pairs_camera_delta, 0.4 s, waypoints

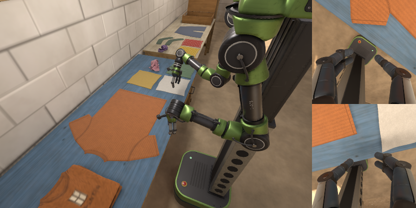R 159 -165 1297, 2 75 66, 53 -57 63, 50, tips 0 -34 146, 12 33 147, -12 33 147. L 88 144 954, 2 75 66, -15 -65 74, 50, tips 0 34 145, 12 -33 146, -12 -33 146. Base. Camera 1725, -2 -75 -67

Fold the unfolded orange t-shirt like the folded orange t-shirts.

R: position x=+2 y=+0 z=+0 rotation rx=+0.0 ry=-0.2 rz=-0.1 grip=+1 thumb thumb_x=+0 thumb_y=-1 thumb_z=-1 index index_x=+0 index_y=+1 index_z=+0 middle middle_x=+0 middle_y=+1 middle_z=+0 | L: position x=+2 y=+0 z=+0 rotation rx=+0.0 ry=-0.4 rz=-0.6 thumb thumb_x=+0 thumb_y=+0 thumb_z=+1 index index_x=+0 index_y=-1 index_z=+0 middle middle_x=+0 middle_y=-1 middle_z=+0 | base forward=+8 left=+6 turn_left=+0.0
